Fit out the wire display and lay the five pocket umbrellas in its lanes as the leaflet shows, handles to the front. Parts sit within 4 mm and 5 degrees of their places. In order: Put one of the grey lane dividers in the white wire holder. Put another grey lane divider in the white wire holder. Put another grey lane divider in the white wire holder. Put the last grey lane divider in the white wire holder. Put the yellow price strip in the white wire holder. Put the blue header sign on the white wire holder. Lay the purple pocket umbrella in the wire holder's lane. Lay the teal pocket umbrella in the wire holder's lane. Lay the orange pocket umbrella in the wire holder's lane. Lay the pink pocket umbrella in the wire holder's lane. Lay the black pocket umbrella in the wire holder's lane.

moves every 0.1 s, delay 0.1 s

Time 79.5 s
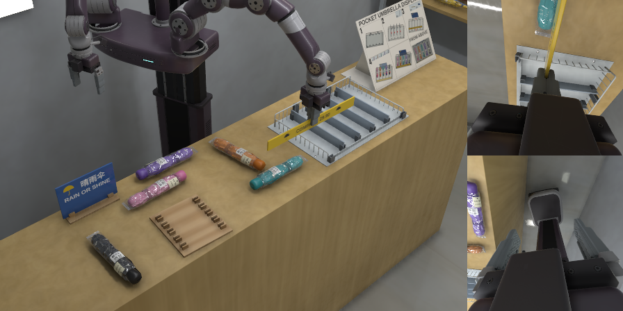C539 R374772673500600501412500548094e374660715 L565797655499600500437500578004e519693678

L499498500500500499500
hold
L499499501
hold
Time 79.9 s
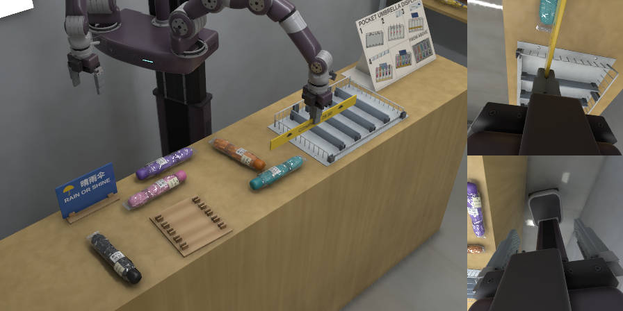C539 R374773673500600501412499548094e374660715 L566797655500600500437500577004e520693678

hold
L500498501
L500498502
hold
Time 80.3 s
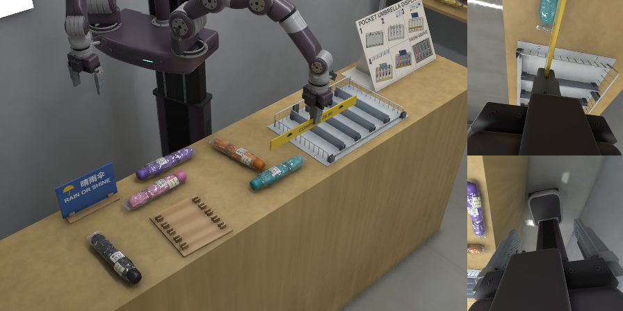C539 R374773673500600501412499548094e374660715 L566797655500600500437500577004e520693678

L499499501
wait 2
B497501500
B489504500
B477509500
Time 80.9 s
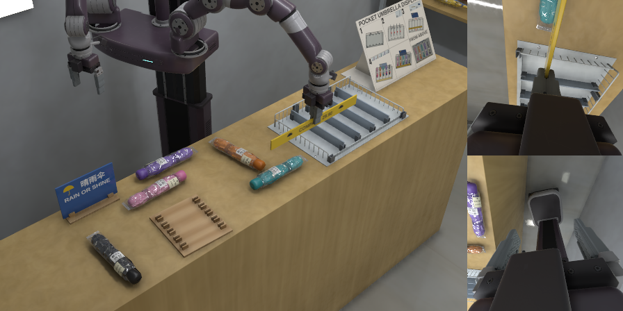C539 R374773673500600501412500548094e375660715 L566797656500600500437500577004e520693678

B465514500
B455518500
B448520500
B443522500
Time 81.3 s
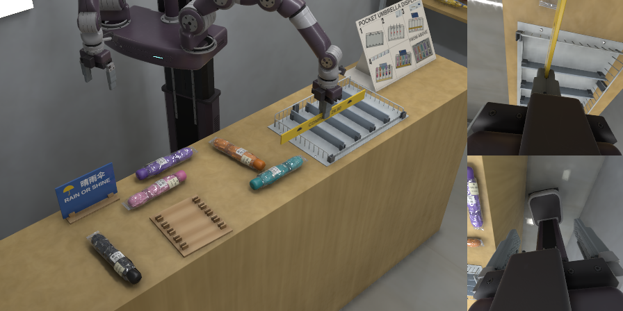C539 R385773682500600501412500548094e386659725 L578797665500600500437500577004e532694688

B441523500
B442523501
B446521501
B451519500
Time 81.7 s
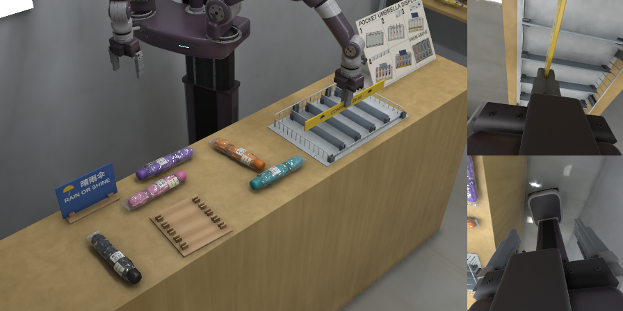C539 R407772700500600501412499548094e407660741 L599797683500600500437500577004e552693705

B460516500
B471512500
B483507500
hold
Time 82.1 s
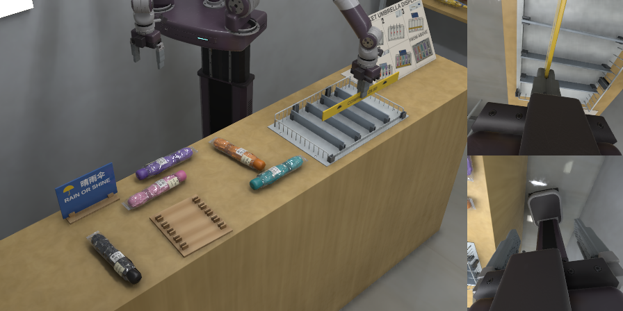C539 R422772713499600500412499548094e421660754 L614797696500600500437500577004e567693717

hold
hold
hold
hold
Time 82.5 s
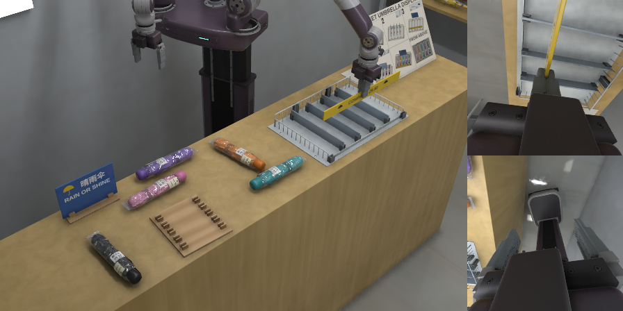C539 R421773712500600501412500548094e422660755 L614797695500600500437500577004e568693718

hold
hold
hold
hold
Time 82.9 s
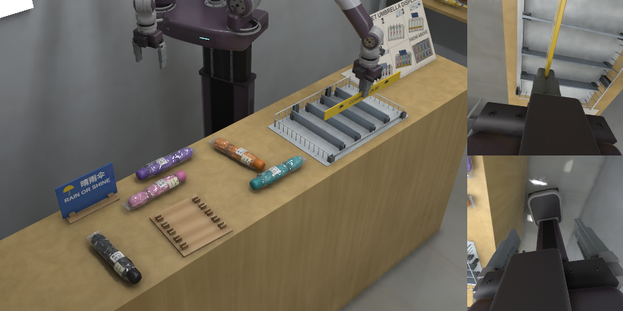C539 R423772713500600501412499548094e423660755 L615797696500600500437500577004e568693718

L501503491
L506509481501500499500
L510516472
L512519466500500498500
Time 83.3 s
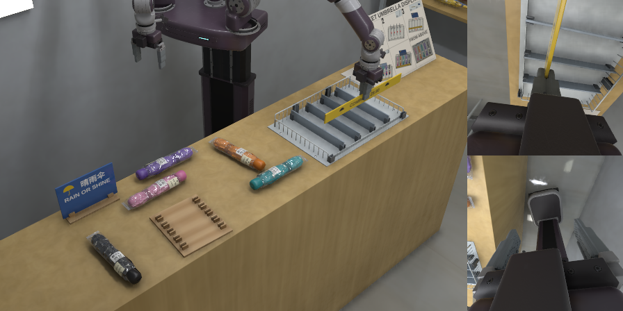C539 R422773713500600501412500548094e423660755 L616799692500600501437499577004e569697716

L510520470500500498500
L506520478
L503522487500500498500
L502523493
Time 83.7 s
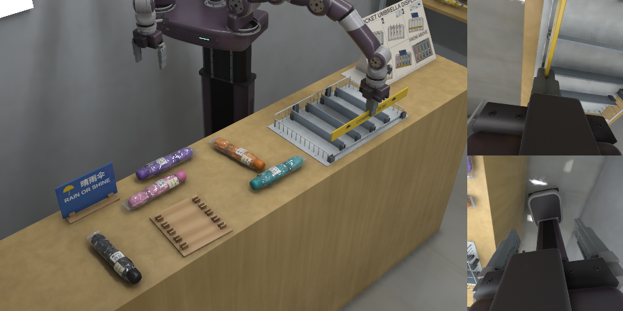C539 R422773712500600501412499548094e423660755 L620808679501600502437499577004e571711708

L500522498
L500518500
L499511501
hold
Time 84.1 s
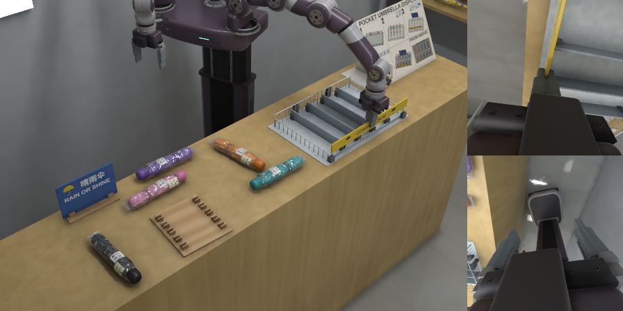C539 R422773713500600501412500548094e423660755 L621818677503600502437500577004e572720706

hold
hold
hold
hold
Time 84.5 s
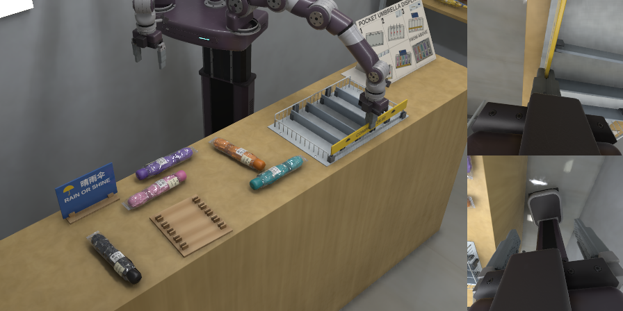C539 R422773713500600501412499548094e423660755 L621819677503600502437500577004e572721706

L500500501
L500502501
L500503500
L500503500
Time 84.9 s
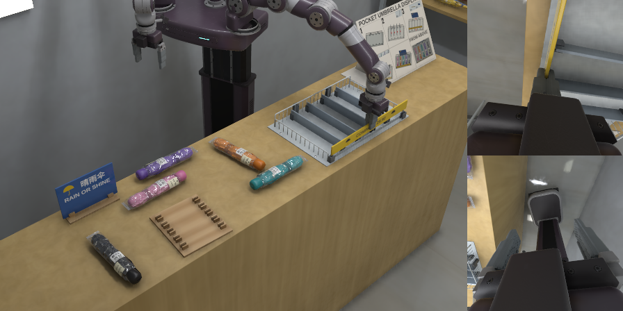C539 R422773713500600501412499548094e423660755 L621820677503600502437500577004e572722706

L499502501
L499501502
L499501502
L499501501
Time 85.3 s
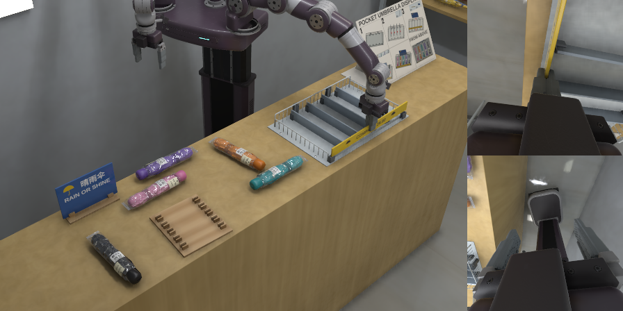C539 R422773713500600501412499548094e423660755 L621821677503600502437500577004e572723706

L498501499
L497502498
L496502499500500501500
L497502501499500501500
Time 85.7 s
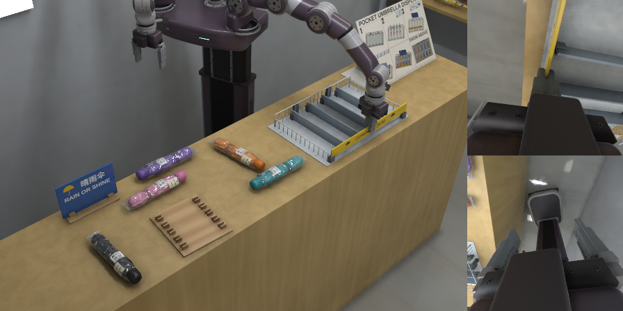C539 R422773713500600501412499548094e423660755 L621823677503600502437500577004e572724706

L499502502499500501500
L499501501
L499501501
L499501501499500500500
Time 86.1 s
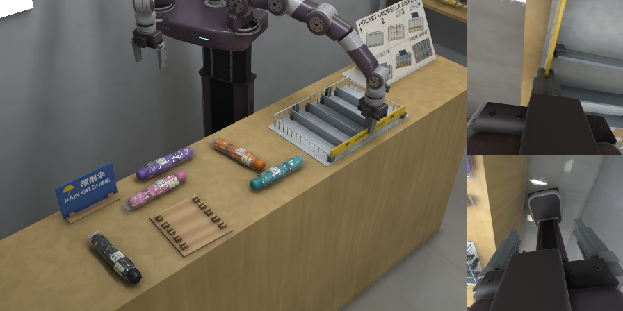C539 R422773713500600501412499548094e423660755 L621824677501600501436500577004e572726706

L499501502499500501500
L500501502
L500503502
L499504501
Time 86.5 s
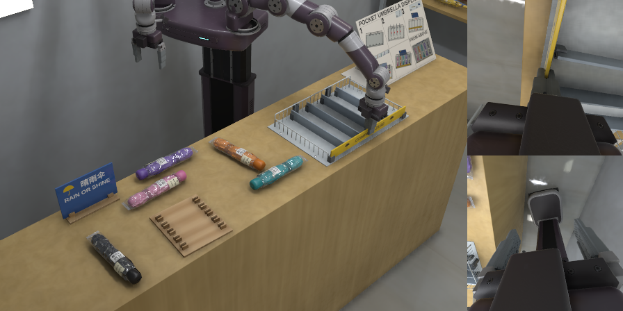C539 R422773713500600501412499548094e423660755 L621825677500600501436500577004e573727706

L499504501
L499504501
L499504501
L499503501
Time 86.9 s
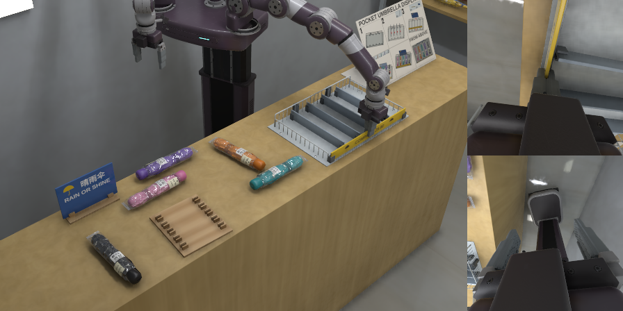C539 R422773713500600501412499548094e423660755 L621828677500600501436500577004e573730707

hold
hold
hold
L499501501501500500510
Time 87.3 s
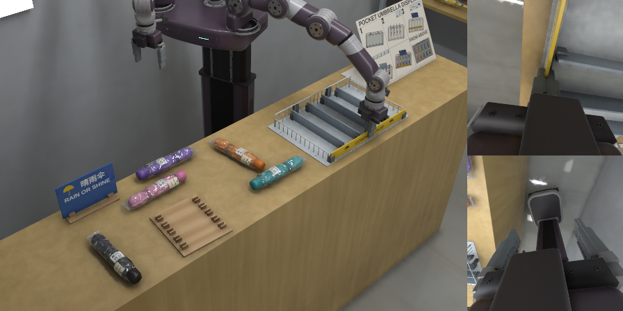C539 R422773713500600501412500548094e423660755 L621828677500600500436500577004e573731707

hold
L499499501500500499500
hold
hold
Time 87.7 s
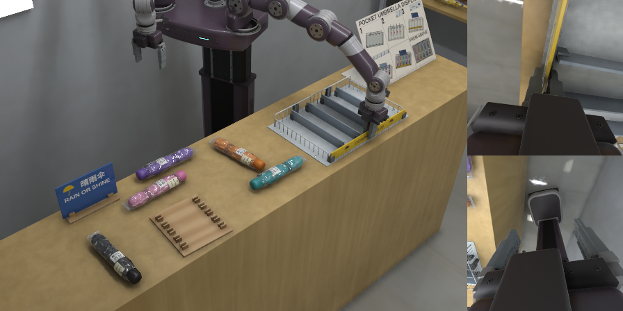C539 R422773713500600501412499548094e423660755 L621829677500600500436499577014e573731707

hold
hold
hold
L500486501
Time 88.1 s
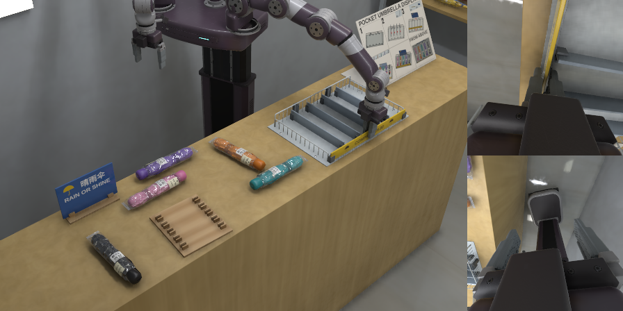C539 R422773713500600501412500548094e423660755 L621828677500600500436500577014e573731706

L498471501
L491460500
L481458498500500500530
L465464494
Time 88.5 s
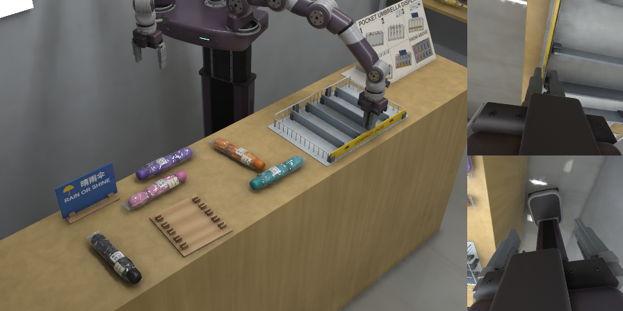C539 R422773713500600501412499548094e423660755 L619816676501600500436500577019e572720706

L451475491
L441483489500501501500
L436486488
L433487488
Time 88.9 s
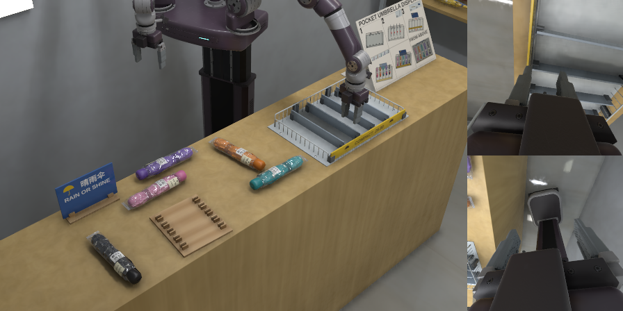C539 R422773713500600501412499548094e423660755 L597807673501600500437501578044e562700704

L434487489
L434487489
L433487488
L433488489
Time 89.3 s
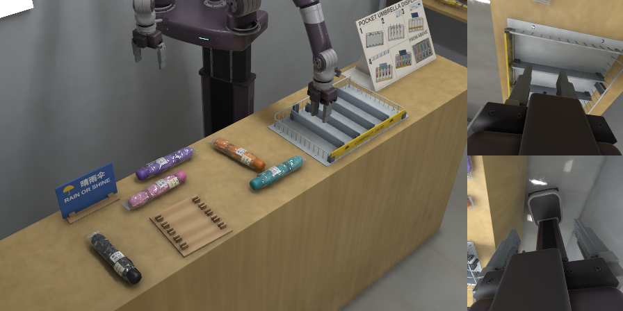C539 R422773713500600501412499548094e423660755 L569801668501600500437501578044e546688699

L433488489
L433487488
L434487489
L434487489
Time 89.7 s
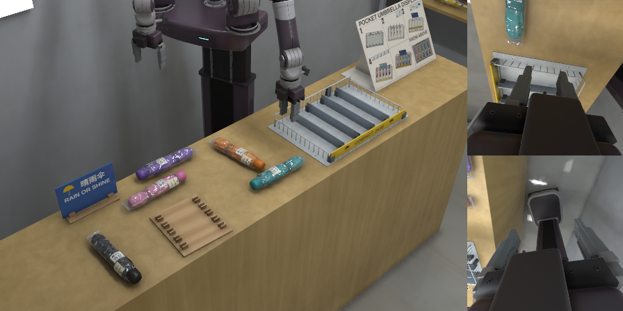C539 R422773713500600501412499548094e423660755 L541796662502600501437501578044e529680696

L434487489
L433487489
L433487489
L433488489
